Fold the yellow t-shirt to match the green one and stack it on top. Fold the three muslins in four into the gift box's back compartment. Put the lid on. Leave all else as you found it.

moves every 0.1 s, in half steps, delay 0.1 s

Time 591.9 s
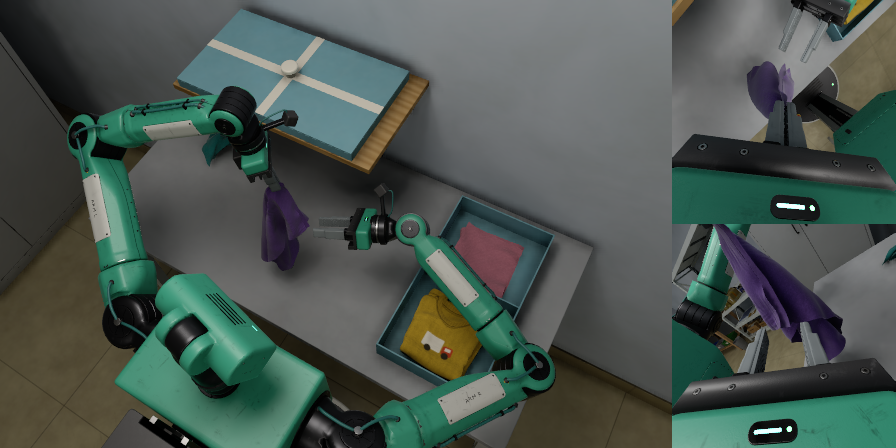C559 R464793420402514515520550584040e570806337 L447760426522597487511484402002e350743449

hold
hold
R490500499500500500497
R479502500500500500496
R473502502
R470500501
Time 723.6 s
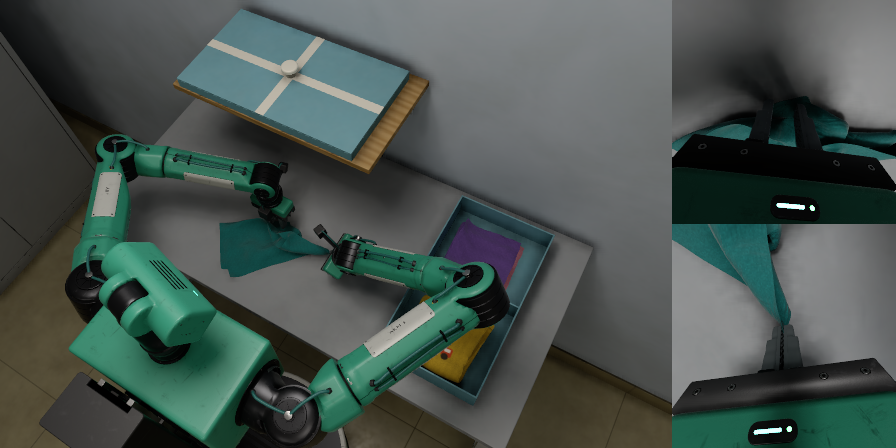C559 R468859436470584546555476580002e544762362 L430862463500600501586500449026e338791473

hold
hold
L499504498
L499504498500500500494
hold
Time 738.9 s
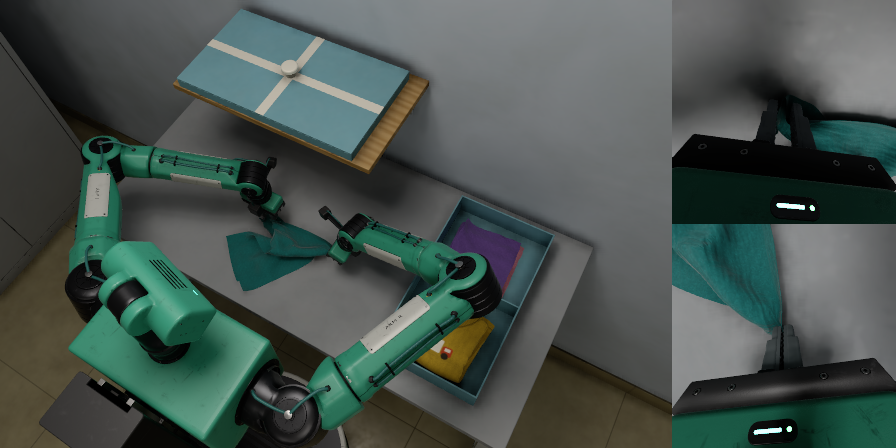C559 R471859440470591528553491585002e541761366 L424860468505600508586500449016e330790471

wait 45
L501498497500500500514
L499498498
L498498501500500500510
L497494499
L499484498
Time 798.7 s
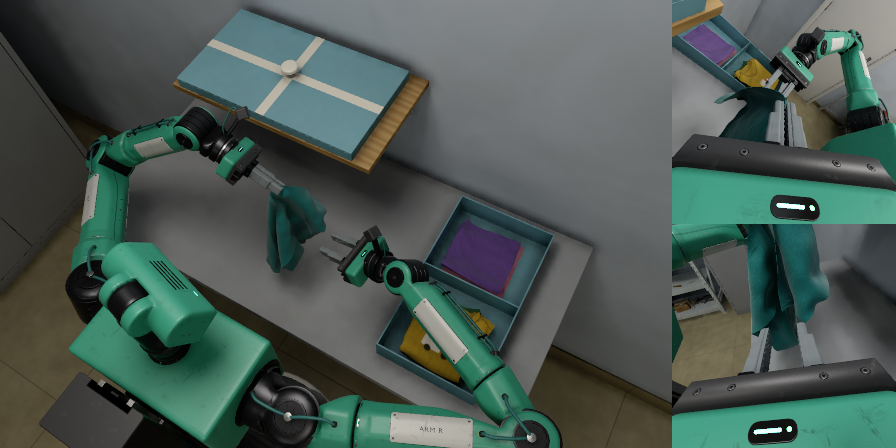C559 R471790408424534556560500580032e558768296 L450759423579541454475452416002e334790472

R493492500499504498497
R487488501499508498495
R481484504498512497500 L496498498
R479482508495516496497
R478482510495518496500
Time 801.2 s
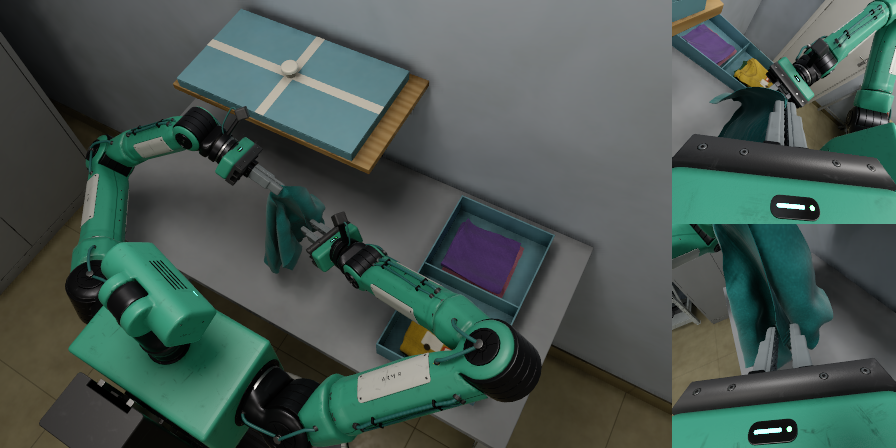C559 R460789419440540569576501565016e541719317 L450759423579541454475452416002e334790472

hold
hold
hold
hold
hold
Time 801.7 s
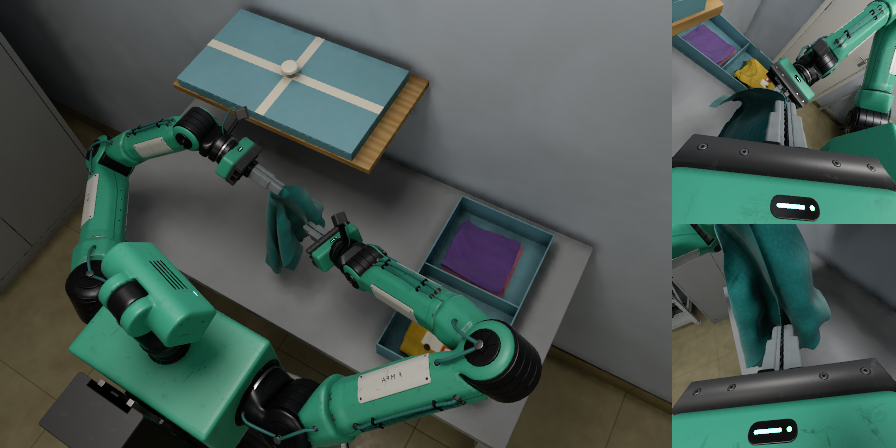C559 R460789418440540569576501566002e541719317 L450759423579541454475452416002e334790472

hold
hold
hold
hold
hold
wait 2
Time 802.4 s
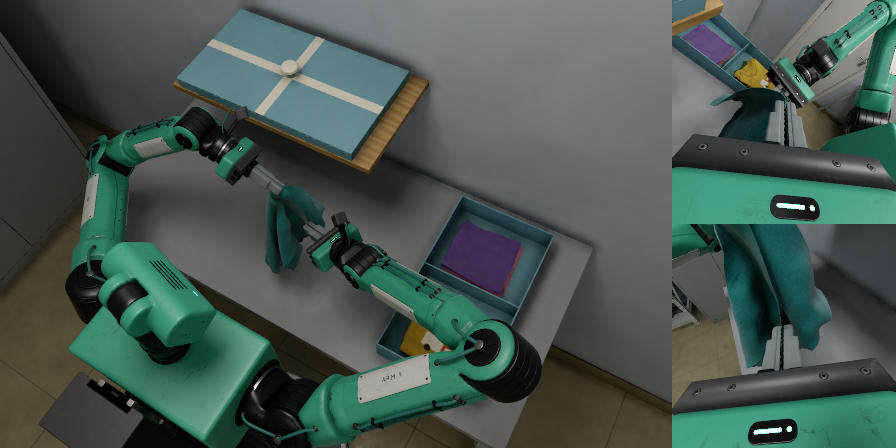C559 R460789418440540569576501565002e541719317 L450759423579541454475452416002e334790472

hold
R496498493498496497500 L499498498502500503500
R504494491497494495500 L499498498506502506500
R516488488496494493500 L499498498508502509500
R525486483493494492500 L502498499510502513500
R520484479491490489500 L497498499511502515500
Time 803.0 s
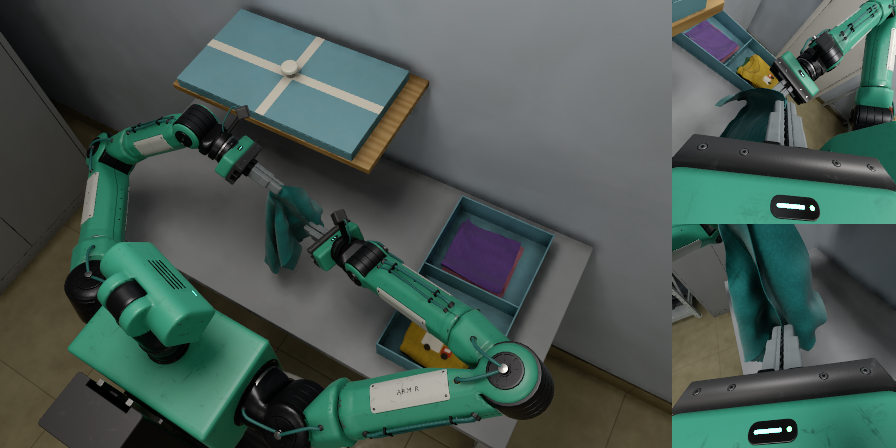C559 R462788417439544566573500568002e551737312 L449759424576546454477454414002e335787473

R513480479490488487500 L493498500512502516500
R512478481488486488500 L494498501513502518500
R514476485488488488500 L497498502515502517500
R515472486489490485500 L497498502515500517500
R514466485488490484500 L494498501516500519500
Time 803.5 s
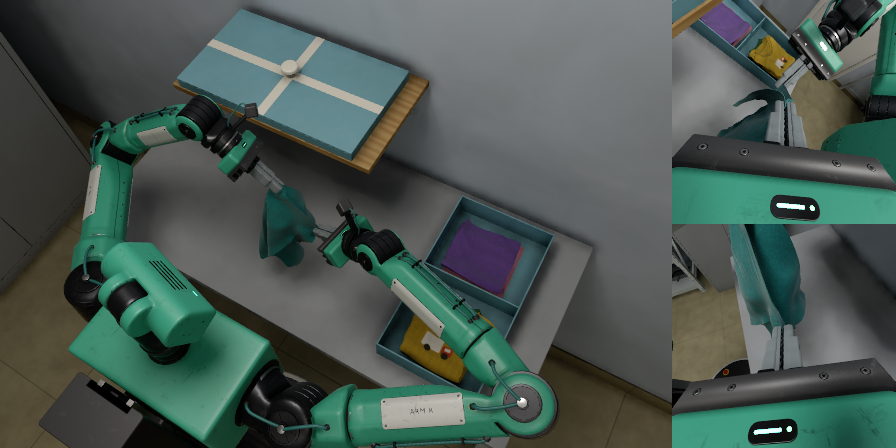C559 R467783412438557555566499575002e555747307 L449759424567562459481461410002e341778474

R513462486485492483500 L492498502516500519500
R512464488487492482500 L492498502516502519500e522456499
R510468489487492482500 L492498502516502519500
R508476490488492484500 L492498502517502520500
R501490495493494492500 L492498502514500520500
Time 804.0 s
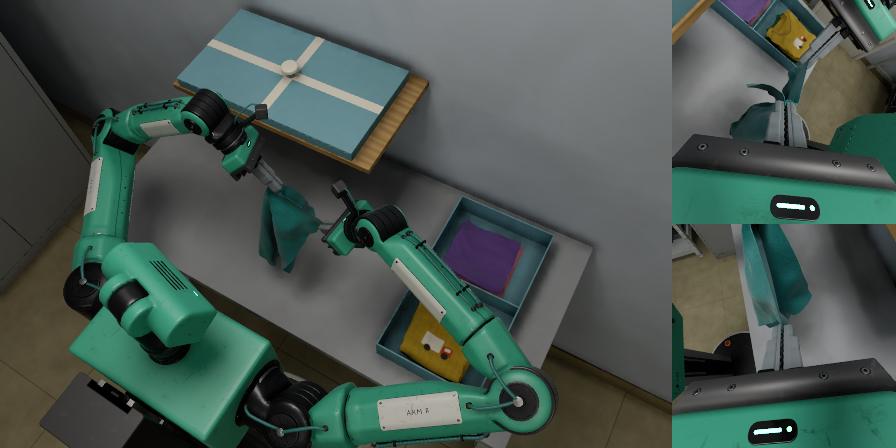C559 R471774409445572542560499580002e553741309 L448759425555577469487471405002e347767474

R495502499501496502500e499498505 L492496502514500520500
R486516504505500509500 L494498501516500519500
R481524507509500511500 L494498501515498517500
R476530510510500513500 L494498501513498518500
R473532509510500513500 L494498501513500518500
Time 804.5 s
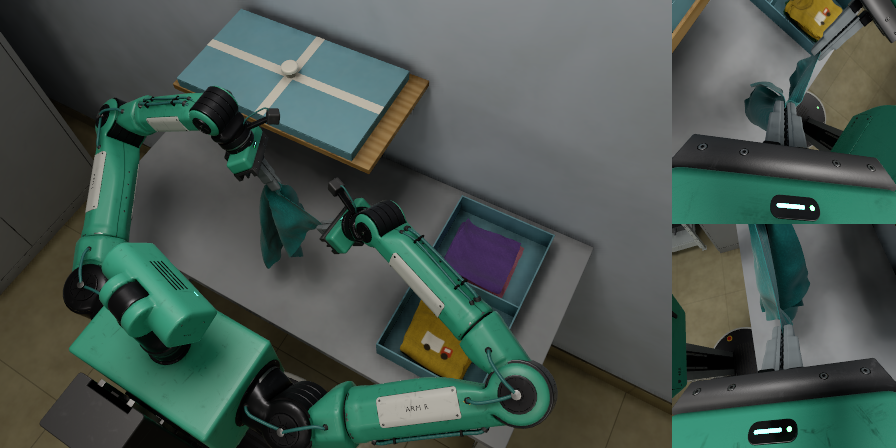C559 R469776410443571541557499582002e553741311 L447759426540589480491482402002e354758473

R473530509511500515500 L494498501511500515500
R474526511512500516500 L496496500509500511500
R474520511510500517500 L496498500507500508500
R474518511512500516500 L496498500505500509500
R474518511512500516500e506524515 L496498500504498507500
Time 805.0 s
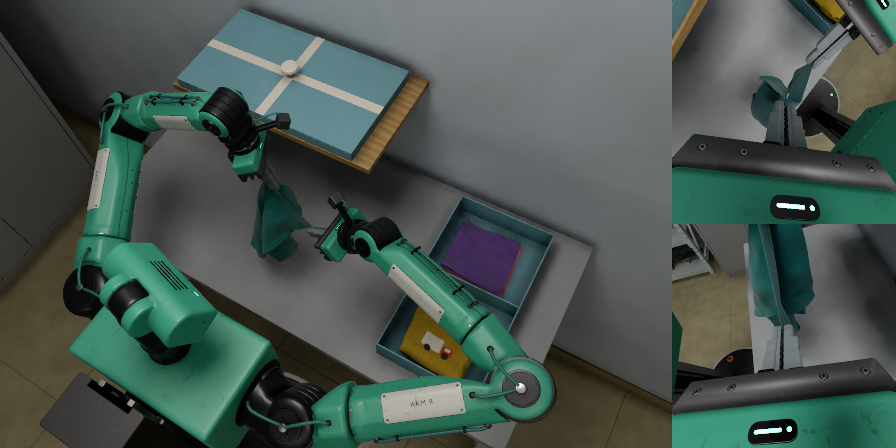C559 R463783413433558546557500582002e555748314 L447759426529595488493490401002e359752471

R474516511511500515500 L497498499504500507500
R477512509510500513500 L496498498505500504500
R483508507506500510500 L496498498504500502500
R489504504503500505500
L497498499501500502500
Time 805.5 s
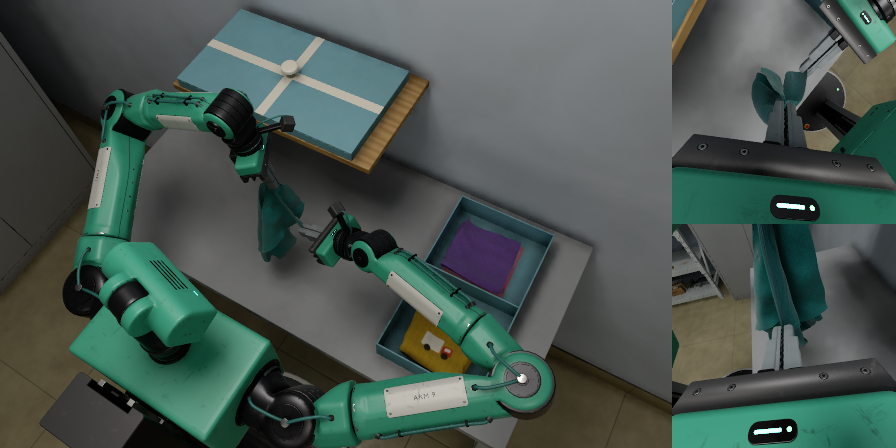C559 R457788416427545551557499582002e557754317 L446759427524597492494493400002e361749470

hold
hold
hold
hold
hold
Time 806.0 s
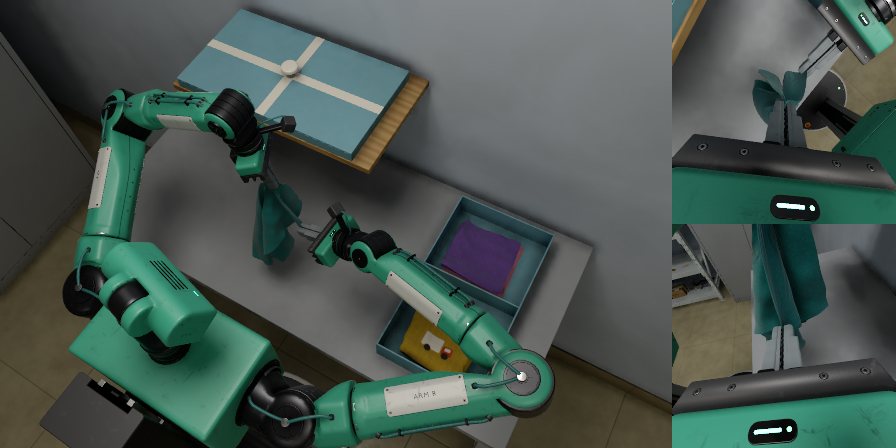C559 R457788416427544551557499582002e557754318 L446759427523597492494493400002e361749470

hold
hold
hold
hold
hold
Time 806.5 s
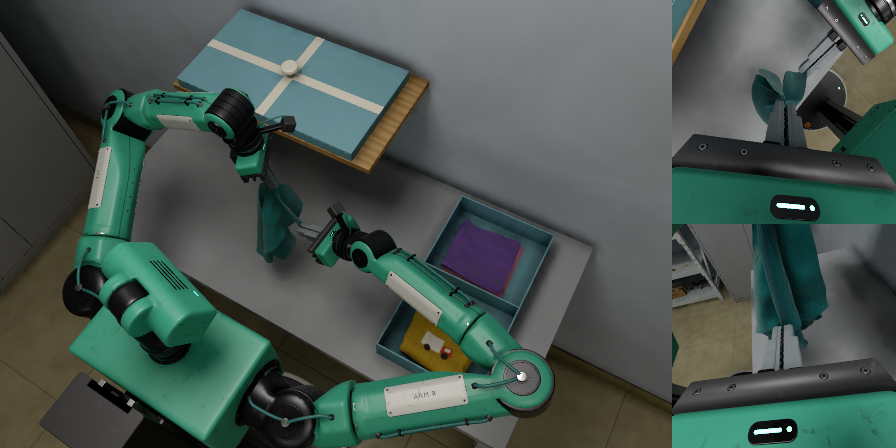C559 R457788416427544551557499582002e557754318 L446759427523597492494493400002e361749470

hold
hold
hold
hold
hold
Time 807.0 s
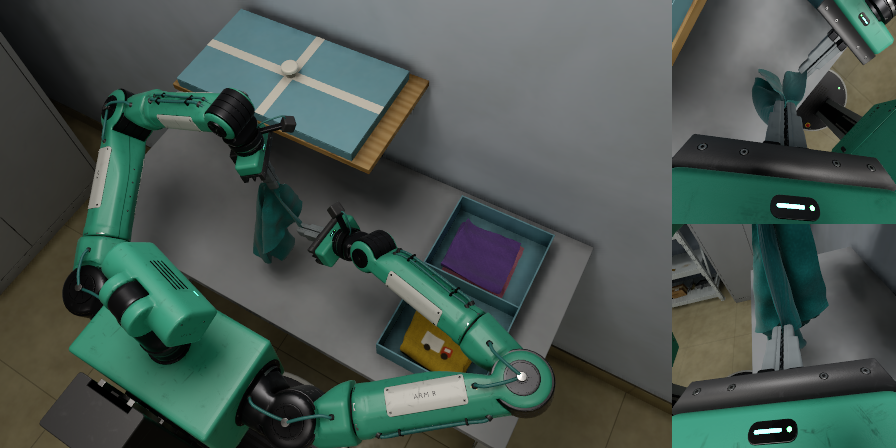C559 R457788416427544551557499582002e557754318 L446759427523597492494493400002e361749470

hold
hold
hold
hold
hold
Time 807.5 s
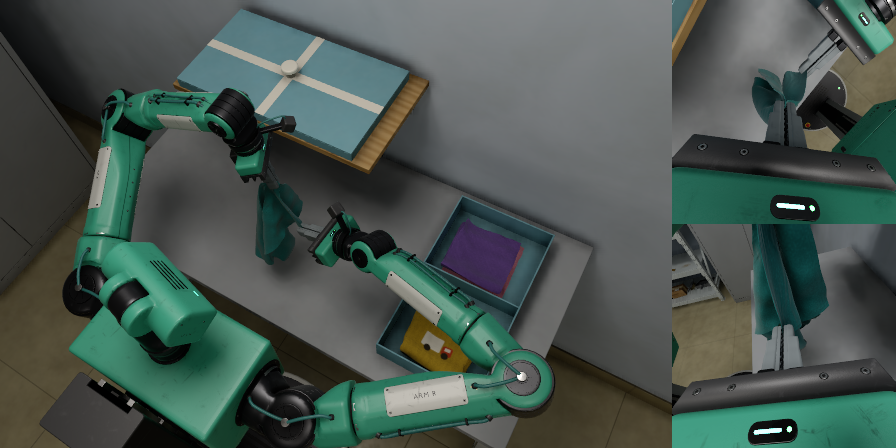C559 R457788416427544551557499582002e557754318 L446759427523597492494493400002e361749470

hold
hold
hold
hold
R499498494500496500500 L498500492499502498500
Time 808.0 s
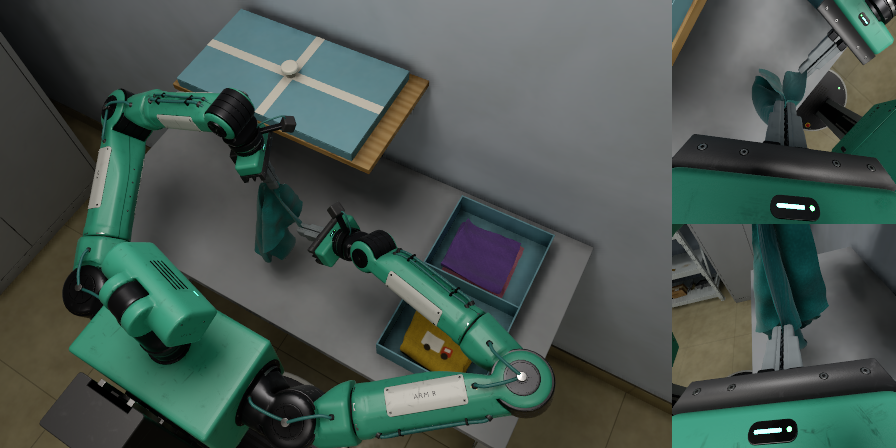C559 R457788416427544551557499582002e557754318 L446759427523597492494493400002e361749470

R501498490500492500500 L497500488500504496500e494502501
R504496486500486500500 L498498480499508491500
R506494483499482498500 L497496474498510489500
R507494480498480497500 L496498473498512489500
R507496477500480496500 L497500471498512489500
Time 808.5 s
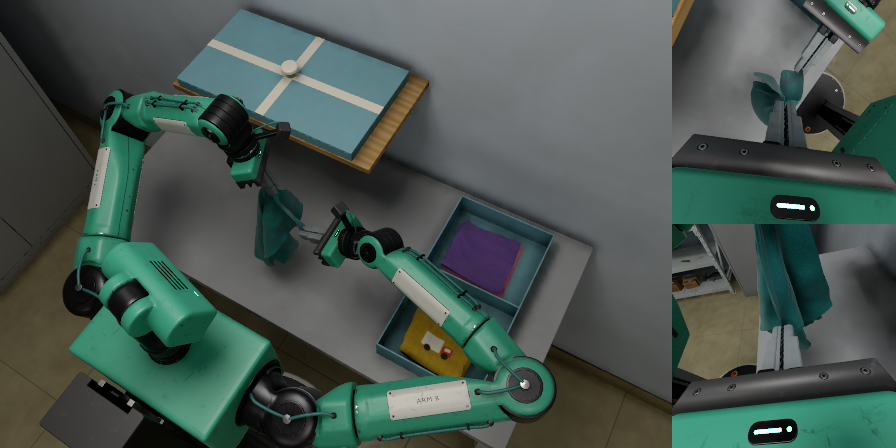C559 R458787413422546543548500588002e558760317 L446759422528595490487493401002e360750471

R506496478501478497500 L497500471496512489500
R507496480499478498500 L497498471496514489500
R509496481498478497500e502508503 L497498471497514488500
R508494479498480497500e500504504 L497498471497512488500
R506494478498480497500e501506506 L496500473498512489500
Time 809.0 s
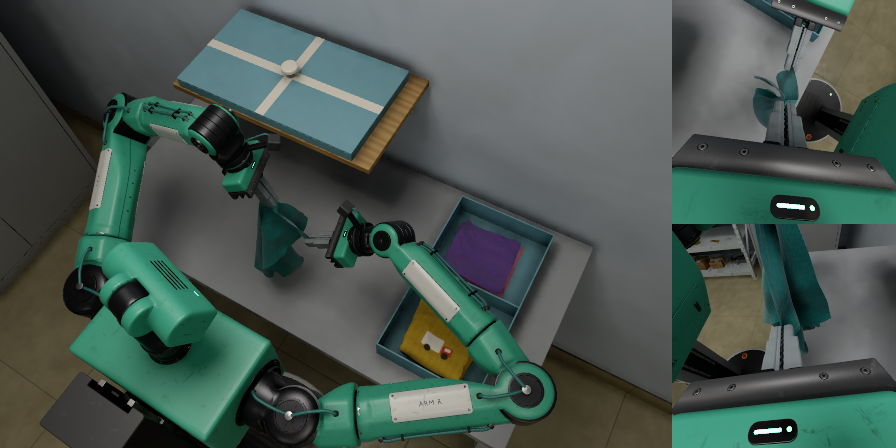C559 R461786408416548526529499596002e559765316 L446759415537591483475493404002e360753472

R507496480499480498500e499502510 L497500474498510489500
R505496485499484498500e501504506 L499498478499508491500
R503498489499490498500e500504507 L497498483499506494500
R500498493499494498500
L498498497500502500500
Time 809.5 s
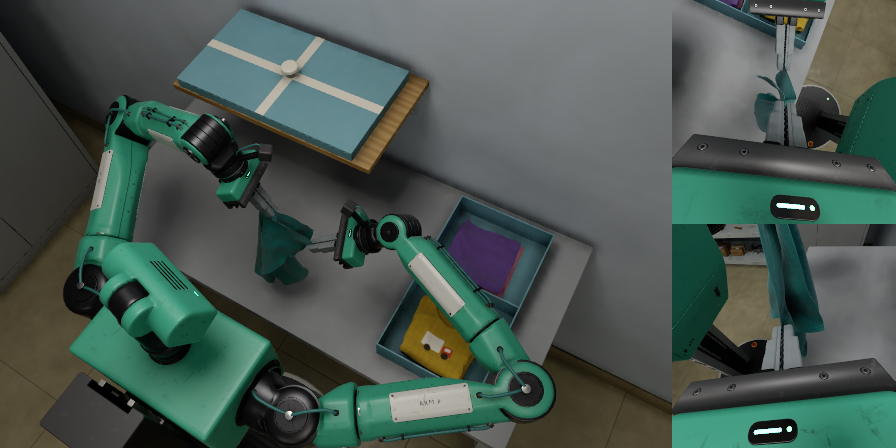C559 R463786404414550514516500599002e559766317 L446759409542588479467494406002e360756472

L497498499
hold
hold
hold
hold
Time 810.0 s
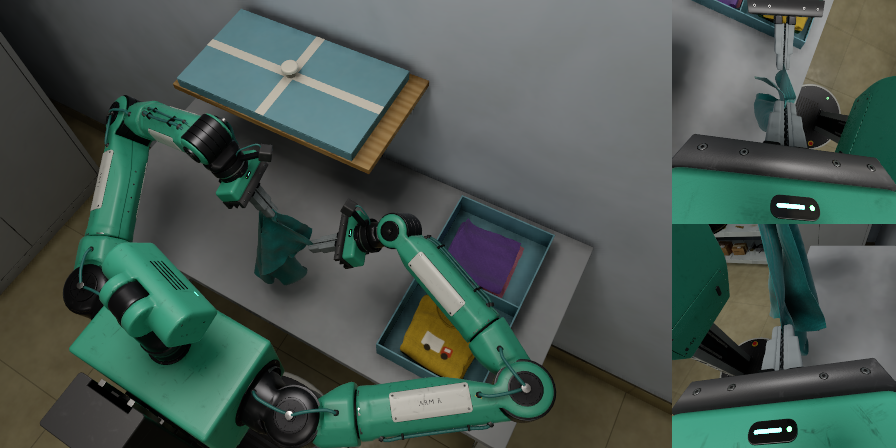C559 R463786403414550513515500599002e559765318 L446759409542588479466494406002e361756472

hold
hold
hold
hold
hold
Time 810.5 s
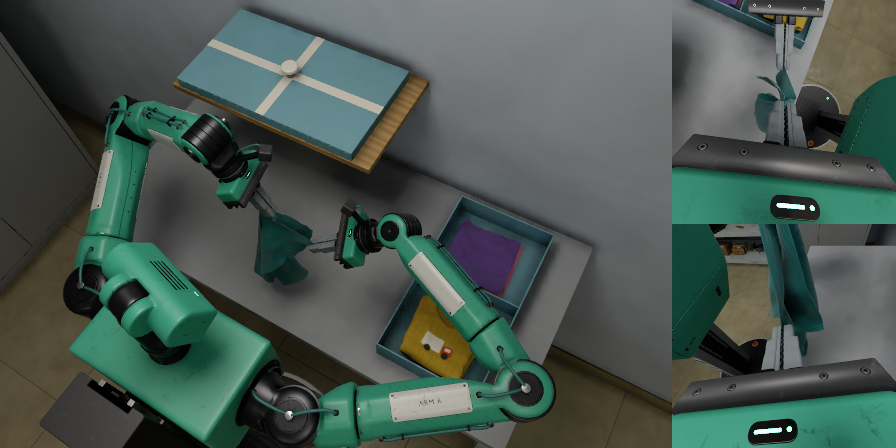C559 R463786403414550513515500599002e559765318 L446759409542588479466494406002e361756472

hold
hold
hold
hold
hold
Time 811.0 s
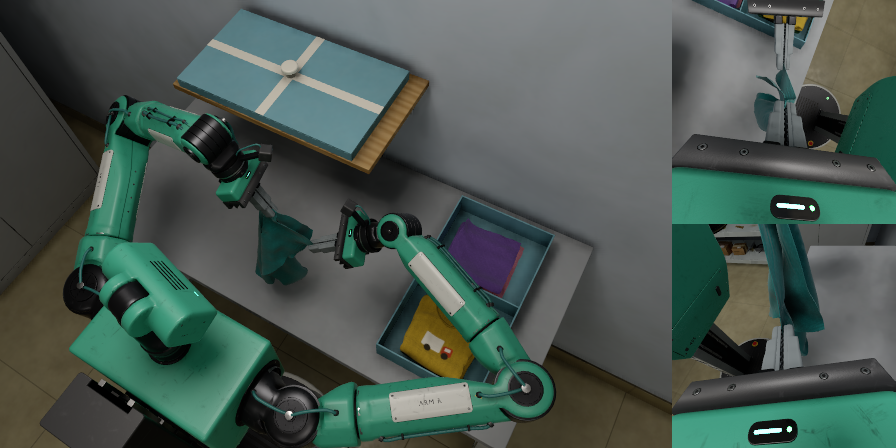C559 R463786403414550513515500599002e559766318 L446759409542588479466494406002e361756472

hold
hold
hold
hold
hold
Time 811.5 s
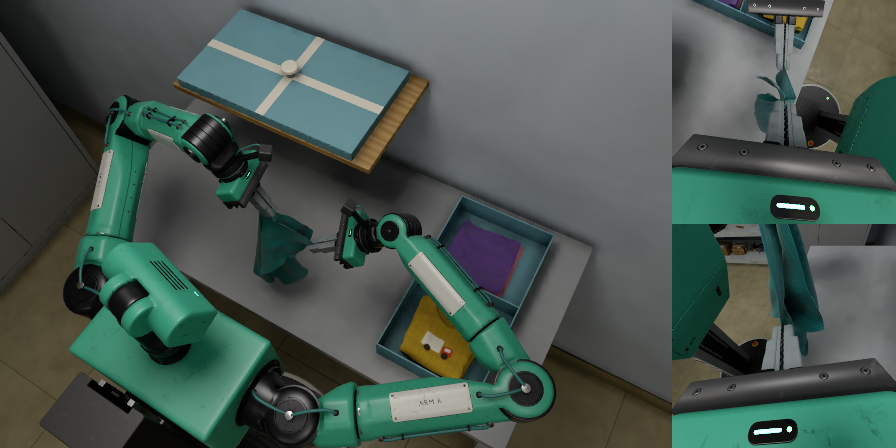C559 R463786403414550513515500599002e559766317 L446759409542588479466494406002e361756472

hold
hold
hold
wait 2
R498500501501498502500
R499502505501494502500
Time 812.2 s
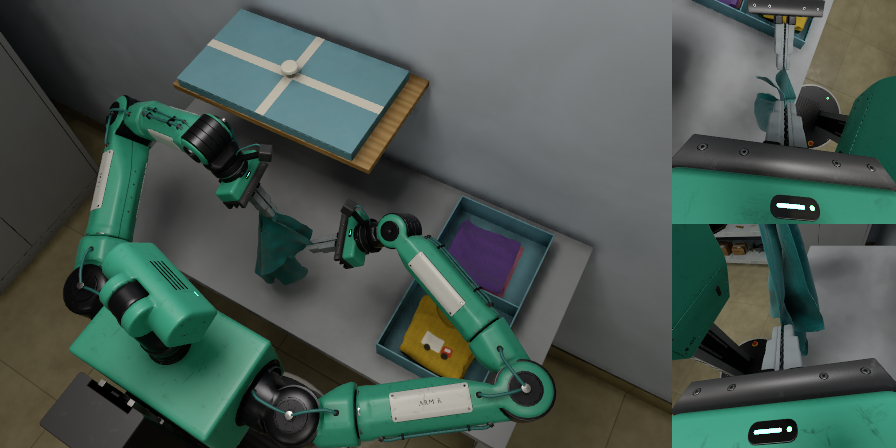C559 R463786404414550513515500599002e559766318 L446759409542588479466494406002e361756472

R501502509501490502500
R500500512501486502500
R498502513500484504500
R498502513500484504500
R497502511500486504500e494524541
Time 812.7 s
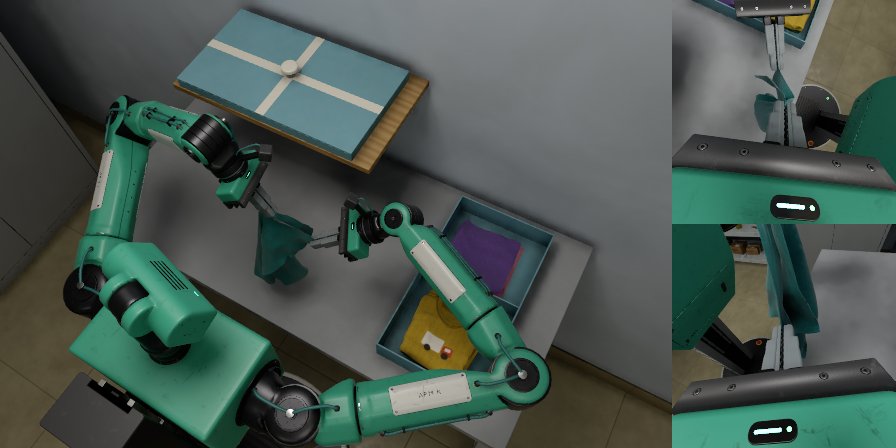C559 R463787407412547504504500600002e558768324 L446759409542588479466494406002e361756472

R495502512499486503500e496530537
R494502510499484503500e494528541
R494502510501486502500e493526536
R493502508501490502500e493524532
R494502506499492503500e494522525
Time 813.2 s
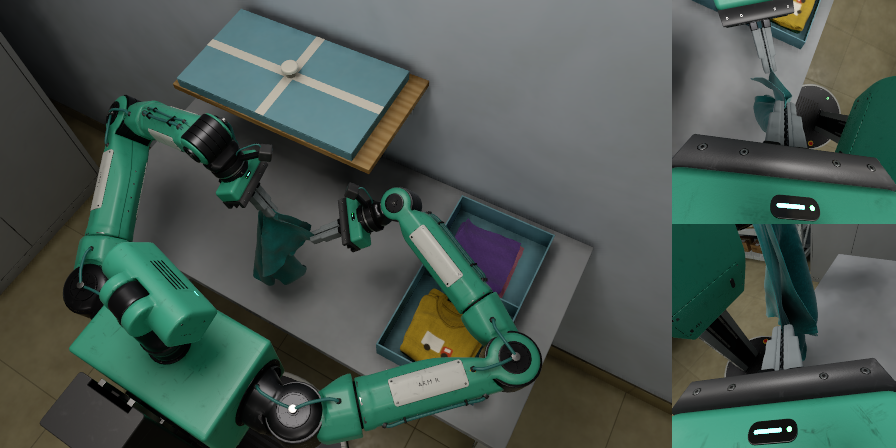C559 R463788410411545492491500600002e557774333 L446759409542588479466494406002e361756472

hold
hold
hold
hold
R499496498502498499511
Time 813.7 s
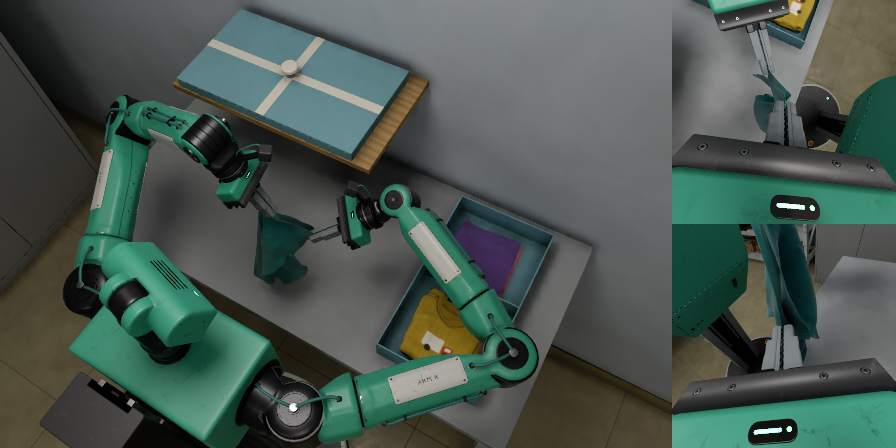C559 R462788411411544489488500599002e556777336 L446759409542588479466494406002e360756472

R499496498502498499512
hold
R499498498
R503494498
R509492499
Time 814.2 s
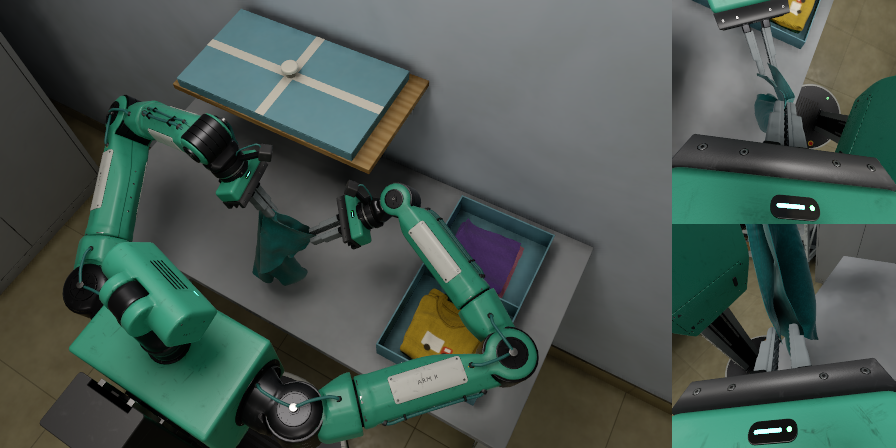C559 R463787411411544489487500599014e556777336 L446759409542588479466494406002e360756472

R512492500
R513492502500500500506
R515490505
R517488506500500500515e499508503
R517488509e499510505
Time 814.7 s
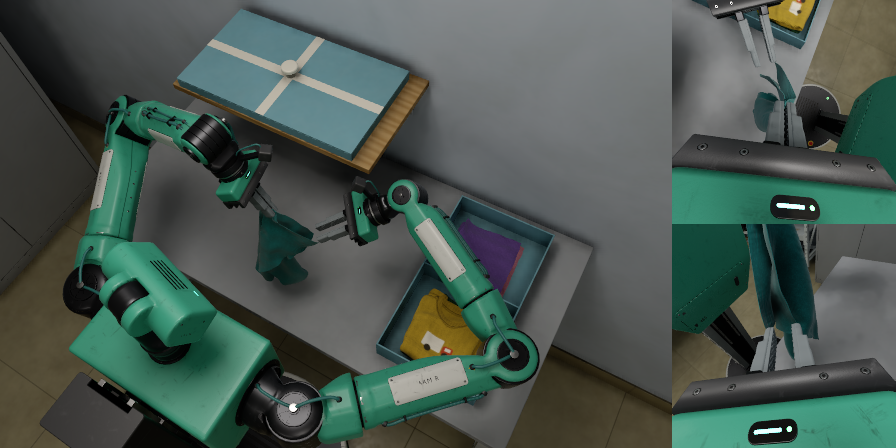C559 R467785412411544489487500599028e556776335 L446759409542588479466494406002e360756472

R516490512500500500506
R514490513
R510492508
R503494505
R498498501
